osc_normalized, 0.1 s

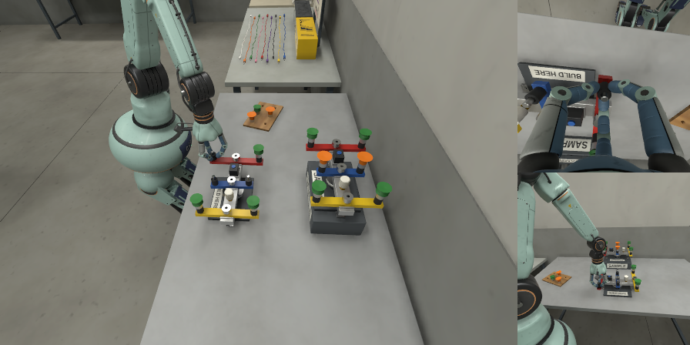R 226 -217 103, 1 0 -100, 40 92 0, 16, tips 0 -15 146, 14 8 146, -14 8 146. Base. Camera 455 -877 723, -7 68 -73, 100 7 -3

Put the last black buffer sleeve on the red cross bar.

[0.000, -0.001, -0.011, 0.000, 0.000, 0.000, 0.98, 0.000, 0.000, 0.000, 0.000, 0.000, 0.000, 0.000, 0.000, 0.000, 0.000, 0.000, 0.000]
